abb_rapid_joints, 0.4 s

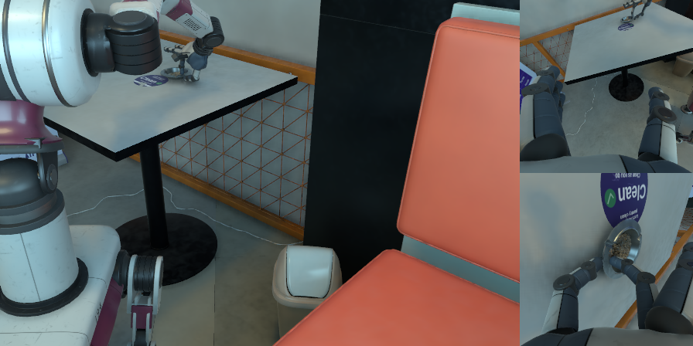R joints 123 -7 -40 62 -78 58 73, 835 -262 776, 50 44 -74, 56 49 67, 9, tips 0 -14 146, 23 103 129, 0 13 147, -23 103 129. L joints 153 22 -62 112 -98 105 89, 496 454 943, 64 -66 -38, -76 -58 -28, 126, tips 0 76 145, 23 -74 147, 0 -74 147, -23 -74 147. Torso joints 94. Camera -817 -440 1334, 86 -5 -50, -5 -100 1
T_ROB_R: MoveAbsJ [123.3,-7.1,-39.6,62.1,-78.1,58.1,72.6], vmax, fine, tool0;
T_ROB_R: g_MoveTo 8.6;
T_ROB_R: Set_thumb [0.0,-13.8,145.6];
T_ROB_R: Set_index [23.0,102.7,129.0];
T_ROB_R: Set_middle [0.0,12.5,147.3];
T_ROB_R: Set_ring [-23.0,102.7,129.0];
T_ROB_L: MoveAbsJ [152.9,21.6,-61.8,112.2,-97.5,104.9,89.1], vmax, fine, tool0;
T_ROB_L: g_MoveTo 126.1;
T_ROB_L: Set_thumb [0.0,75.8,144.9];
T_ROB_L: Set_index [23.0,-74.1,146.5];
T_ROB_L: Set_middle [0.0,-74.1,146.5];
T_ROB_L: Set_ring [-23.0,-74.1,146.5];
Set_torso [94.2];

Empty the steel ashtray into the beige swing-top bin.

T_ROB_R: MoveAbsJ [123.3,-7.1,-39.6,62.0,-78.1,58.1,72.7], vmax, fine, tool0;
T_ROB_R: g_MoveTo 0.0;
T_ROB_R: Set_thumb [0.0,-7.9,143.1];
T_ROB_R: Set_index [23.0,96.6,134.1];
T_ROB_R: Set_middle [0.0,2.5,142.3];
T_ROB_R: Set_ring [-23.0,96.6,134.1];
